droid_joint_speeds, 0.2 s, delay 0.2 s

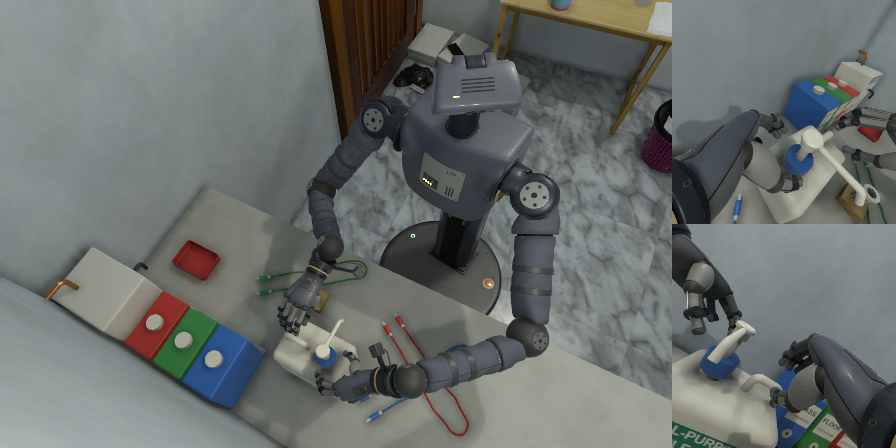R joints 34 23 -40 113 -8 -57 44, 634 -79 1002, 67 13 -73, 72 14 68, 35, tips 15 22 124, 21 72 125, 4 72 125, -12 73 122, -27 75 109. L joints 58 31 -49 78 -96 52 -147, 656 54 996, -16 -75 -64, -98 20 0, 68, tips 15 -5 124, 24 -88 126, 7 -88 125, -10 -40 66, -21 -39 60. Torso joints 681. Base. Camera 750 312 2147, -31 -39 -87, -63 76 -11

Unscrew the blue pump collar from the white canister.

[-0.02, -0.11, 0.00, -0.29, -0.16, 0.21, 0.07, 0.63, 0.000, 0.000, 0.000, 0.000, 0.000, 0.000, 0.000, 0.000, 0.000, 0.000, 0.000, 0.000, 0.000, 0.000, 0.000, -0.11, -0.11, -0.07, -0.01, -0.10, -0.16, -0.03, 0.30, 0.000, 0.000, 0.000, 0.000, 0.000, 0.000, 0.000, 0.000, 0.000, 0.000, 0.000, 0.000, 0.000, 0.000, 0.000, 0.000, 0.000, 0.000, 0.00]
